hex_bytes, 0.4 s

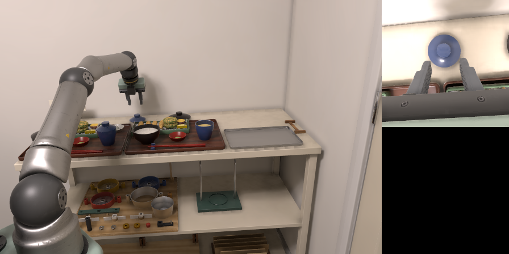R -272 408 1368, -1 91 41, 100 -1 4, 43. Base. Camera 1333, -1 37 93, 100 4 0

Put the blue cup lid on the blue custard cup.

80F7EB80A8008008009C7800800800
